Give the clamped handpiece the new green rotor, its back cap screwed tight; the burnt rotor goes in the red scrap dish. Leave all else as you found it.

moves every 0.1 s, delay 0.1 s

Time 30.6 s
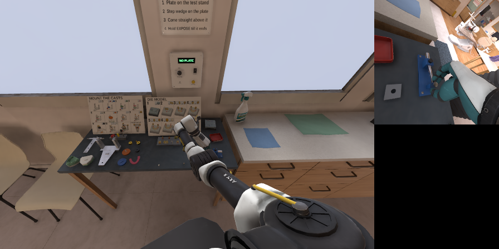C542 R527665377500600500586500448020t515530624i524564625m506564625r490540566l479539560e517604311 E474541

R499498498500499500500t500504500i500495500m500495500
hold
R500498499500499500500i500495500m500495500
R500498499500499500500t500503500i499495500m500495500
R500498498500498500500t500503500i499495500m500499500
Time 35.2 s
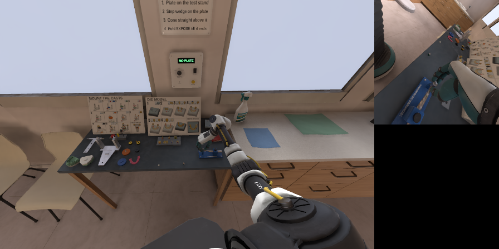C542 R527665377501600500400501493014t514532624i524561625m506561626r490543556l478542551e557613305 E474541

R498498498501551501500
R498499498501551501500
R498498498501549500500i500501500m500502500r500499502l500500501
R498499499500550500500
R499499499500551500500r500500501
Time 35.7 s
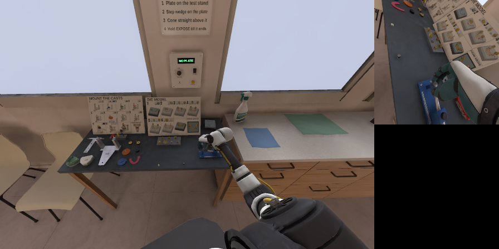C542 R527665377500600500434500575015t514532624i524562625m506562626r490542557l478542551e566624285 E474541

R499499499501551499500t500499500r500500502l501498502
R499499500501552499500t501499500r500500504l501497505
R498499500500554499500r500499504l501498505
R498499500499556499500r499500504
R498499500500557499500l500500502
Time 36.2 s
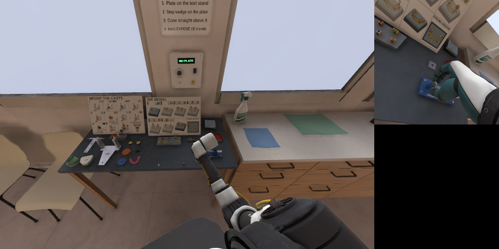C542 R527665377498600500524501597016t515531624i524562625m506563626r490542562l478539557e546632277 E474541

R498498500500557498500r500500502l500500502
R498498500499558498500
R498498500499557499500r500499501l501500501
R499498500499556499500r500499501l501500501
R499498499499557499500m500500499r500499501
